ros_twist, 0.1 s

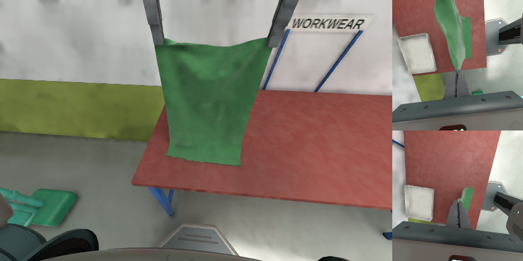R 534 -150 435, 9 0 -100, -100 1 -9, 3. L 536 139 434, 8 0 -100, -100 1 -8, 4. Base. Head 5 47. Camera 134 7 521, 68 6 -73, 8 -100 0

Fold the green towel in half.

right_twist: {linear: {x: 0.099, y: -0.003, z: -0.084}, angular: {x: 0.00, y: 0.00, z: 0.00}}
right_gripper: {position: 0.003}
left_twist: {linear: {x: 0.099, y: -0.005, z: -0.086}, angular: {x: 0.00, y: 0.00, z: 0.00}}
left_gripper: {position: 0.004}
cmd_vel: {linear: {x: 0.000, y: 0.000}, angular: {z: 0.00}}
head: {pan: 0.00, tilt: 0.00}
